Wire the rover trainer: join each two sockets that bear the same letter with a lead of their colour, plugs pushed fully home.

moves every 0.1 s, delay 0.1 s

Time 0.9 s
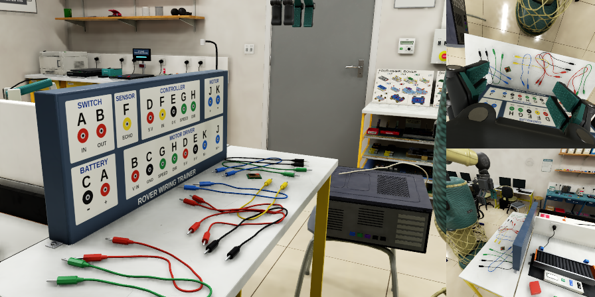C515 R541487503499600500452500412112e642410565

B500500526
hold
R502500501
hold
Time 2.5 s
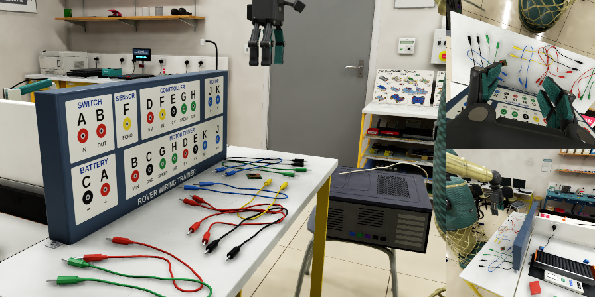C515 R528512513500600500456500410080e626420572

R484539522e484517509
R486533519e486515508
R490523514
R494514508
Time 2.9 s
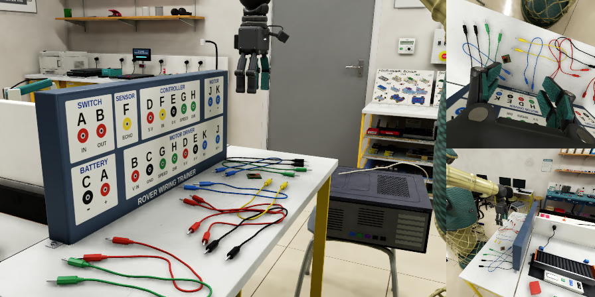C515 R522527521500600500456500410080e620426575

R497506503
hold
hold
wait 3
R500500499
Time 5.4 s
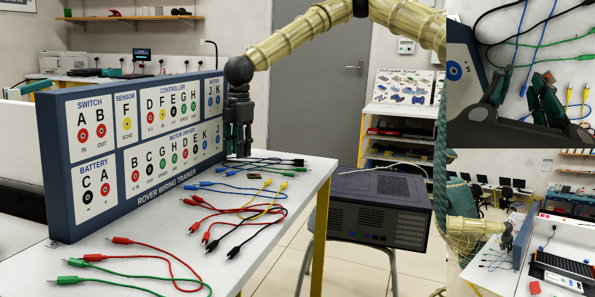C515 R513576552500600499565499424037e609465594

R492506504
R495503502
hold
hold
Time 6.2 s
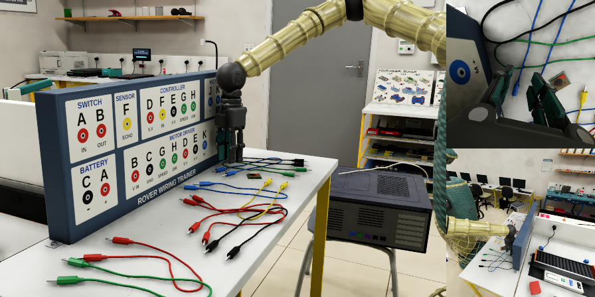C515 R509580553499600499566500425029e607466594

R494515497e489510498
R496514498e492508499
R498510499e494505499
R499506499e498503500
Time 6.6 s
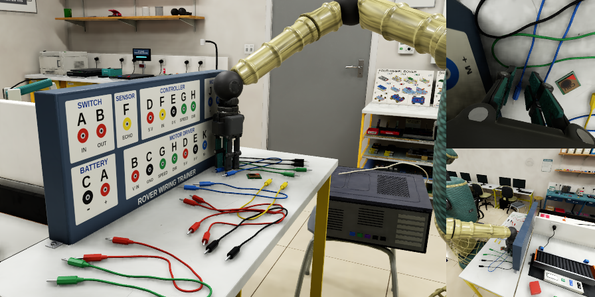C515 R507586553500600499566500424028e603470593

R500503499500500500471
hold
hold
hold
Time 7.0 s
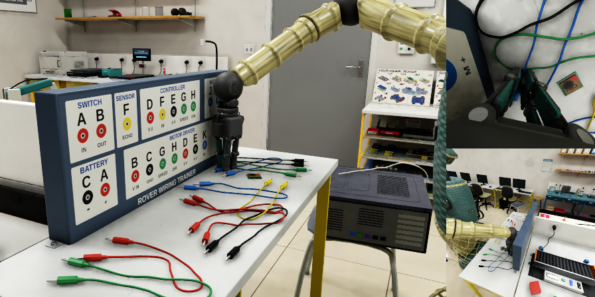C515 R507586553499600500566500424012e603469593

hold
R501498498
R503492497
R509477495
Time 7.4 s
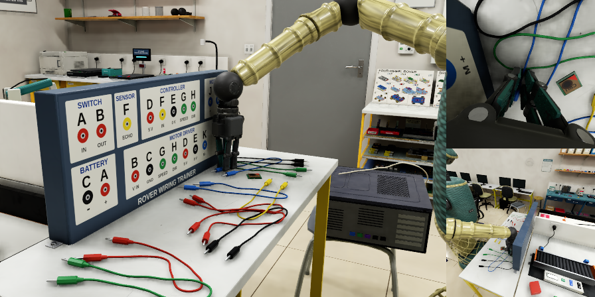C515 R508585552500600499566500424011e604469593

R515463493e521481503
R519456490500503500500e525479503
R521457488500507499500e524478501
R517467488500515499500e517479498
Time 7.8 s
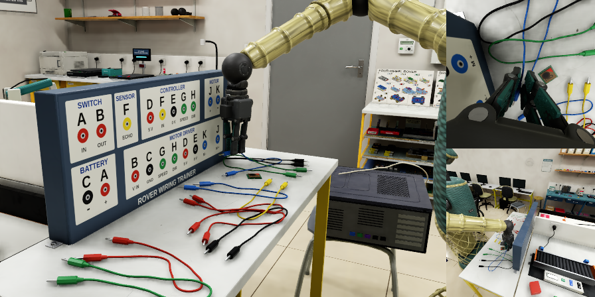C515 R515568548499600500562500421011e614460594

R512478489500524499500e509482495
R505491489500532499500e500485493
R500500489500536499500e492488491
R496503490500537500500e489489490
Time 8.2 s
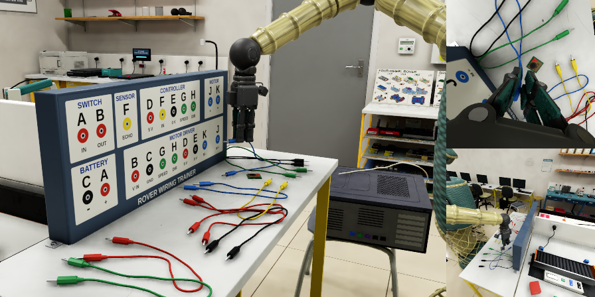C515 R518563544500600500522500402011e615453591

R495504490500537500500e488489489
R494504491500534500500e487490489
R493504492500530500500e487491489
R491504496500523500500e488495491
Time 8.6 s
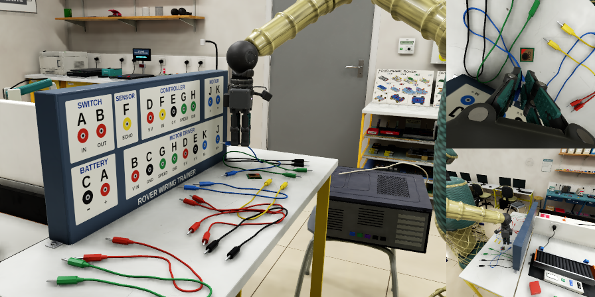C515 R516565540499600500471500404011e609448586

R488505500500516500500
R486505504500509500500
R485505505
R487505505500501501500
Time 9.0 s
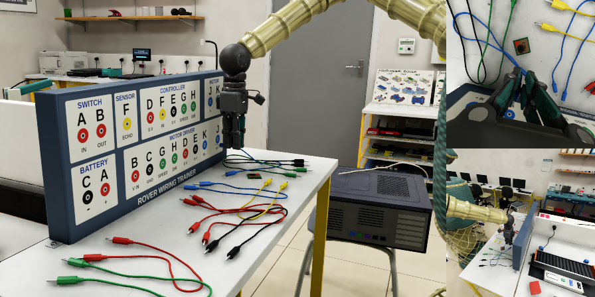C515 R510567541500600500456500410011e604449584

R490503505
R494501503
R496501501500500500500
hold
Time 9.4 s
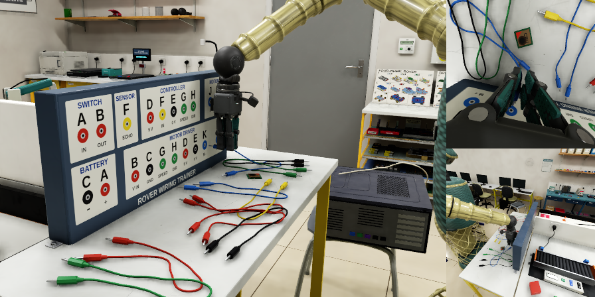C515 R507568543499600500456499410011e602450583

R500500500
hold
hold
hold
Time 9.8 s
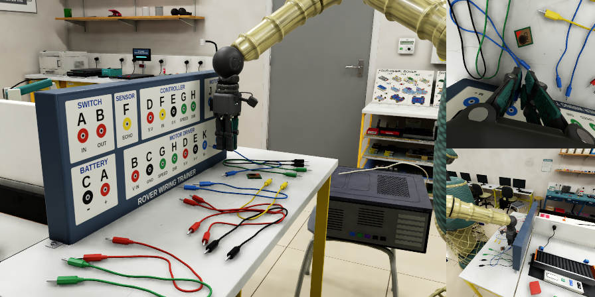C515 R507568543499600500456499410011e602450583

R498500500
R496500502500499500500
R493500503e497505501
R491500504500499500500e496506501
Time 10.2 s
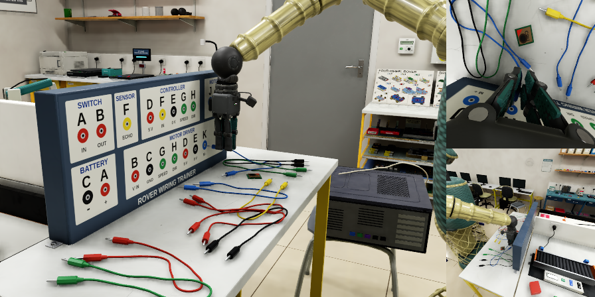C515 R505568544499600500457499410011e601451583

R491500504e496504500
R494500502
R493500503
hold
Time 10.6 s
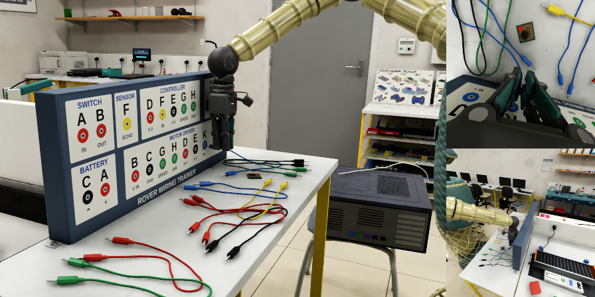C515 R504568544501600499457499410011e600452583

R494500503
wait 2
R497500501
R500500499501500502500
R502499498501500502500
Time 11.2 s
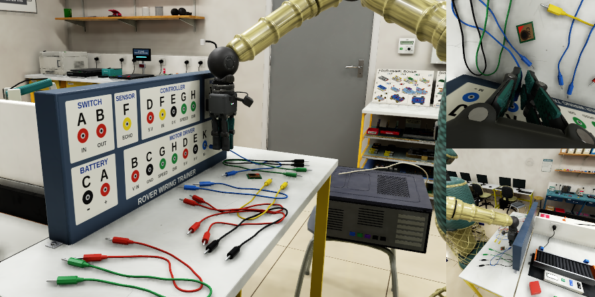C515 R504568544499600500457500410011e600451583

R503498498501500502500
R500498500501500502500
R495499502
R494500502
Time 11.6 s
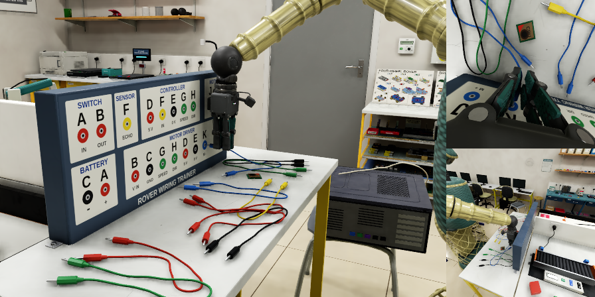C515 R504568544497600501457500410011e601450583

R495500502
R497499501
hold
hold
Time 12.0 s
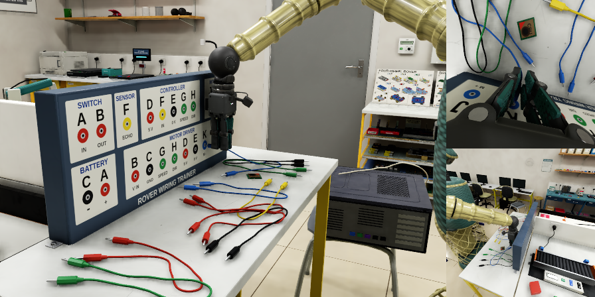C515 R503568545498600501457500410011e600451583

R496500501502500504500e503500502
R494501503503500506500e503498501
R492500504503500506500
R489499505502500506500
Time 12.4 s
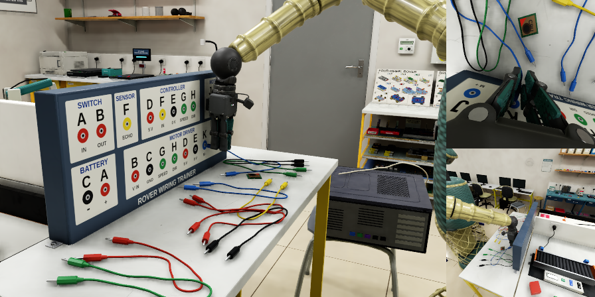C515 R502569545493600503457500410012e601450583

R489499505502500506500
R488499506
R491499505502500503500
hold
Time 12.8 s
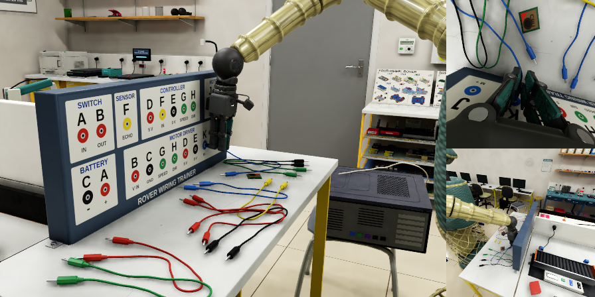C515 R501569546490599504457499410011e601450583

R493499503
R495499502501500502512
R496499502
hold
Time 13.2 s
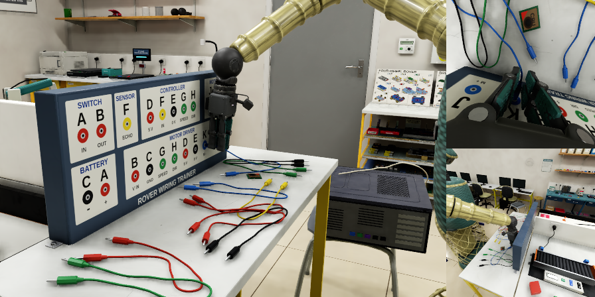C515 R500568546489599504457499410024e601449582

hold
hold
R500500499500500500500
hold
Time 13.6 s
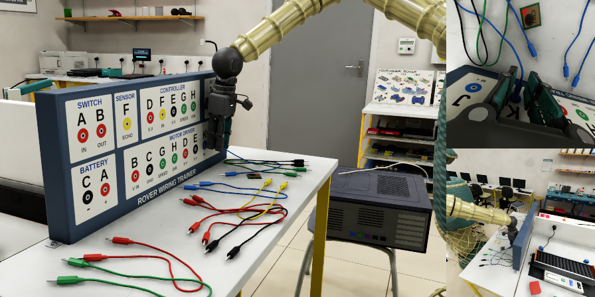C515 R500568546489599505457500410024e601449582

hold
hold
R505500498499500499500
R509500495498501497500
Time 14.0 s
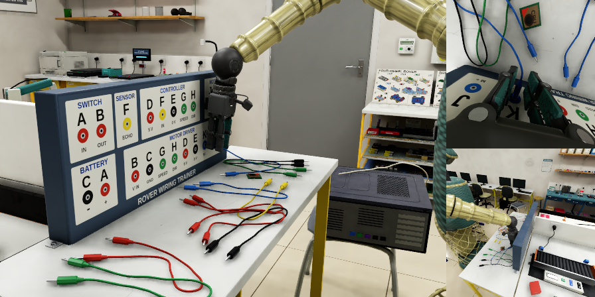C515 R501569546489599504457499410024e601449582

R511500494498501496500e502502502
R510501494499500497500e502503503
R506501497499500498500
R502500499
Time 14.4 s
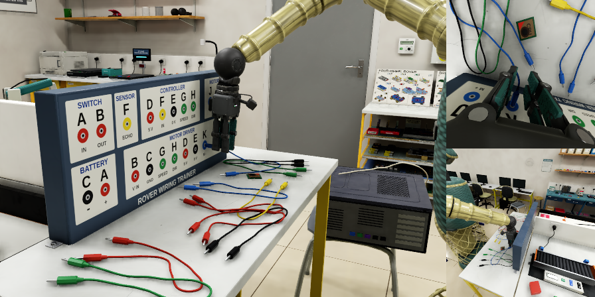C515 R505569544494600502457499410024e602450584

hold
R500500500500500500484
hold
hold
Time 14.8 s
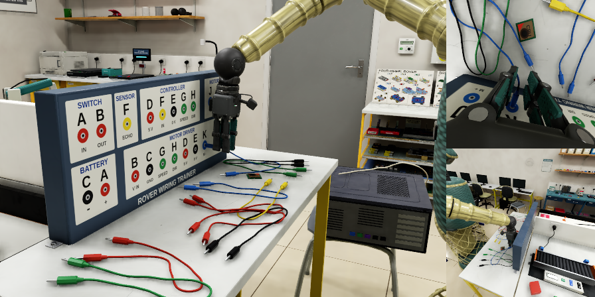C515 R505569544494600502456499410007e602450584

hold
hold
R497500501
R493499503
R488499506
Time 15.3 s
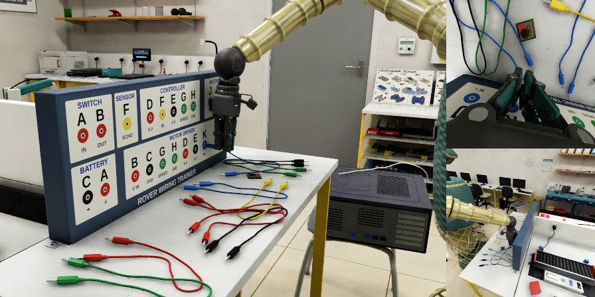C515 R505569544494600502456499410007e602450583

R485499508
R483499509
R481499510
hold
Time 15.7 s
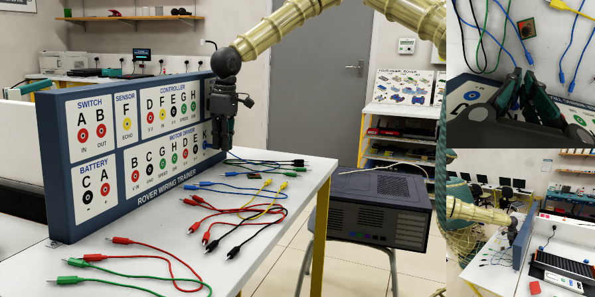C515 R503568545497600501457499410008e600452583

hold
R488501506
R492501503
R497502502e504498501
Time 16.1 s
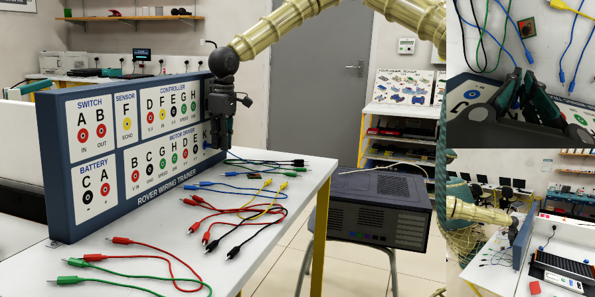C515 R503568545497600501457499410008e600451583

R500502500502500503516e505498502
R501502499501500502500
R500501499
hold
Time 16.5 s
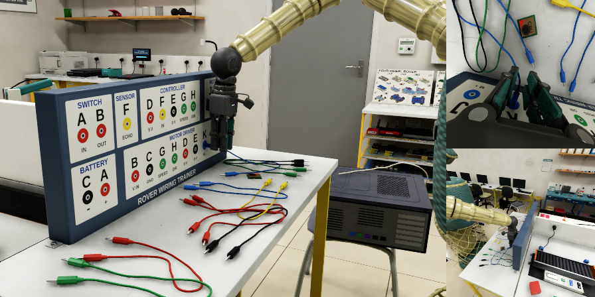C515 R503569545495600502456499410024e601451583

hold
hold
hold
R503490499
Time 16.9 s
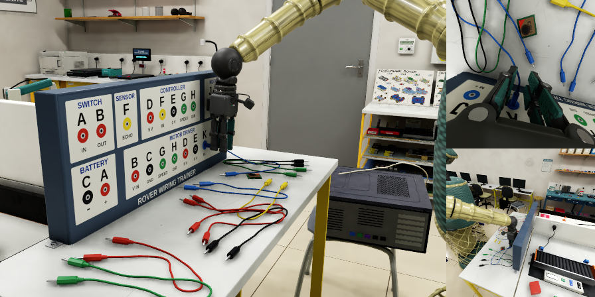C515 R503569545494600502456499410024e601451583

R506479497
R510468494e517484499
R513464490e519483499
R509472484500498499500e511487497
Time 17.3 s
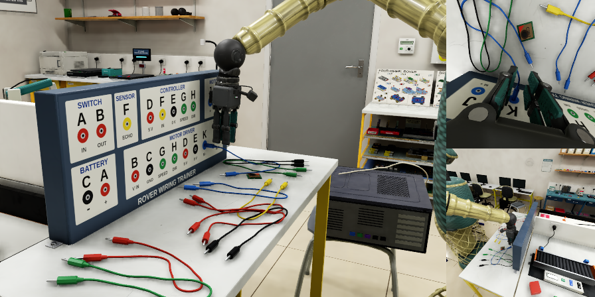C515 R506559543494600502456499410024e608444583

R502486477500496499514e496492493
R491500468500493498500e480498488
R483507461499491498500e469503484
R479511458499490498500e463506481
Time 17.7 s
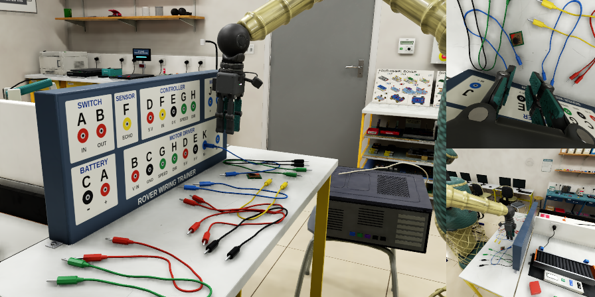C515 R505554532496600502464500407038e601443578

R478512458499489498500e461508480
R479512460499490498500e463510480
R481513465499492499500e468511482
R486519474499494499500e473513486
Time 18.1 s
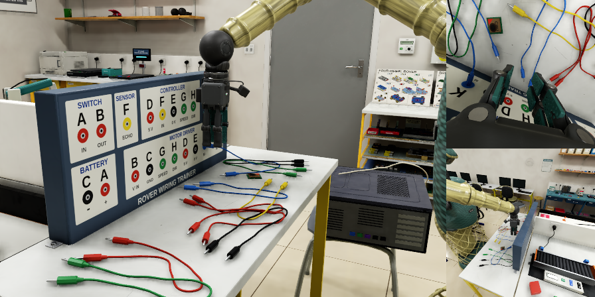C515 R496559514499600500478500402038e585447569

R490525482499496500500e478514490
R495531491500498500500e483516495
R498533497500499500500
R500529499
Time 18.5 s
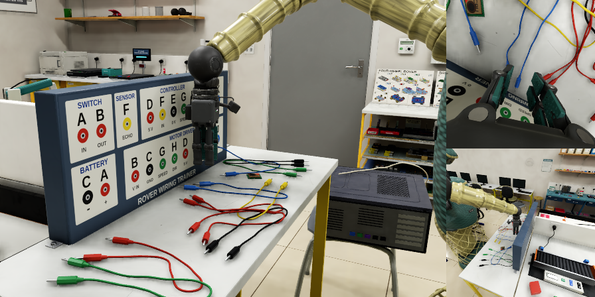C515 R493571508500600500483500401038e576453566

R501523500
R501515500
R500507500
R500503500
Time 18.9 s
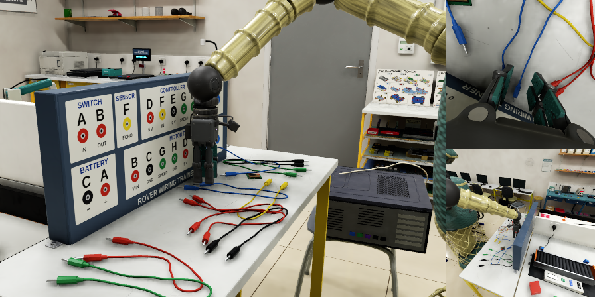C515 R492580508500600500483500401038e574456565

hold
hold
hold
R498501499500500500483e500504502
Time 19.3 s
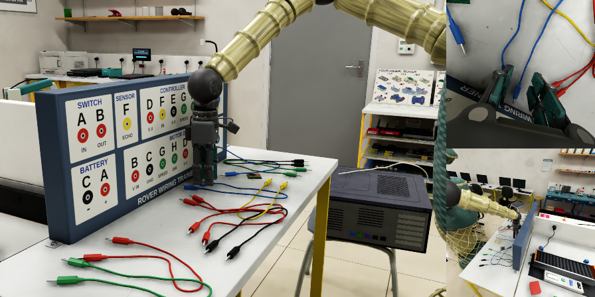C515 R492580508500600500483500401038e574456565

R497504499
R495509499500501500500
R493511499
R495511499
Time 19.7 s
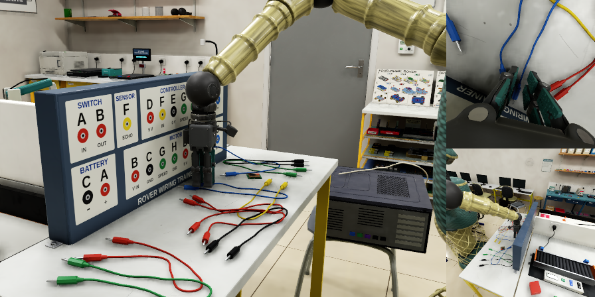C515 R490584508500600499482499402021e571459564

R498509500
R500506500
R500503500
hold
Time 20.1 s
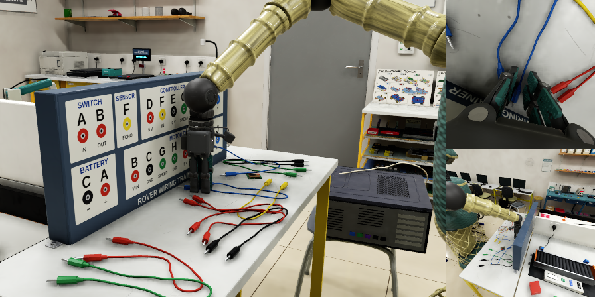C515 R490587508500600499482499402021e570461564

R500501500500501500479
hold
R500500499500500500500
hold
